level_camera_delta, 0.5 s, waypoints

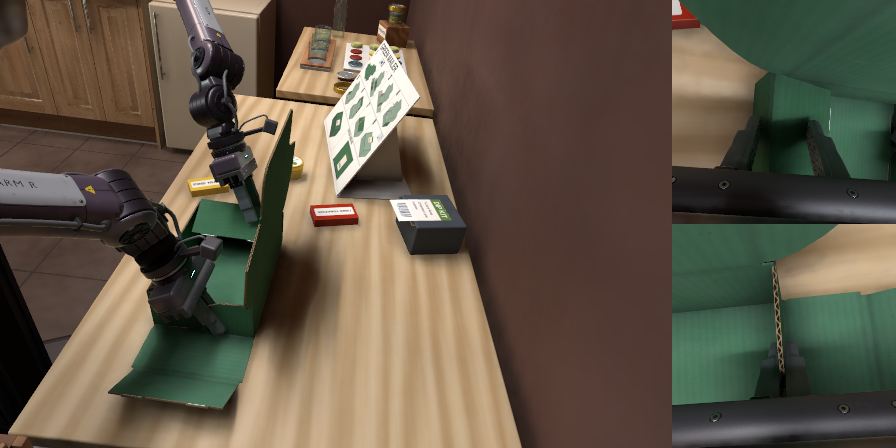R -128 584 485, 50 87 -5, -10 0 -99, 2. L -102 526 716, 40 86 -31, -9 -30 -95, 43. Base. Camera 608, 6 60 80, 99 -11 0

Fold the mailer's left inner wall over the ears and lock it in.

R499508499500499500498 L500544504534500497457 B500500500
